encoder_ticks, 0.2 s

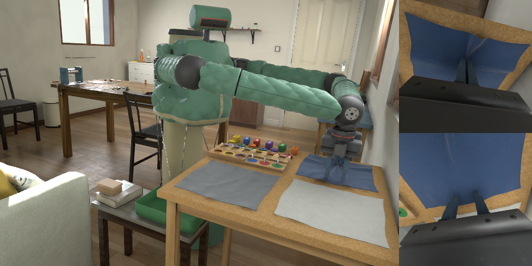R joints 95 23 -104 70 -82 80 -72, 964 -96 783, 0 0 -100, 89 46 0, 36. L joints 88 25 -92 82 88 -87 -6, 891 44 773, 0 0 -100, 88 47 0, 2. Torso joints 490. Base. Camera 1428 -952 1151, -79 55 -28, 56 83 5
3133,2310,865,2843,1117,2962,1227,36,3045,2336,1006,2980,3046,1062,1985,2,490,0,0,2048

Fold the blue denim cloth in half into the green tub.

3132,2310,865,2842,1117,2962,1226,76,3044,2337,1005,2979,3045,1062,1985,0,490,0,0,2048
